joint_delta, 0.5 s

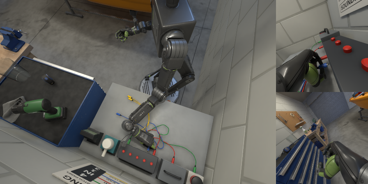R joints -40 12 0 136 -2 -20 91, 357 -188 142, 70 65 -30, 68 -73 -2, 15, tips 17 25 107, 17 68 107, 6 44 74, -10 40 66, -21 39 59. L joints 11 18 36 78 -54 -102 110, 231 647 28, -16 45 -88, 85 -39 -35, 1, tips 17 -35 106, 19 -57 107, 6 -45 63, -10 -43 56, -22 -42 51. Torso joints 474. Base. Camera 239 635 954, 2 -39 -92, -99 13 -7

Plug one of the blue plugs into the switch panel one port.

R501500500500500499500501t500500500i500500500m500500500r500500500l500500500 L513510499478501506503499t502487494i502512493m500499500r500499499l501500500 B500500500
